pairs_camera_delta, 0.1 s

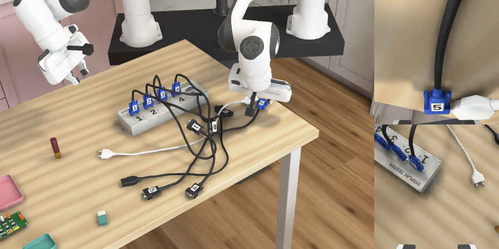R -328 -149 1583, 50 76 41, -35 61 -71, 39. L 240 -87 1689, 21 47 86, -91 -22 34, 47. Camera 1852, -6 -78 -63

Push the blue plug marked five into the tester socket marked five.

R: position x=+0 y=+0 z=+0 | L: position x=-1 y=+6 z=+2 rotation rx=-0.3 ry=+0.8 rz=-0.1 grip=-7
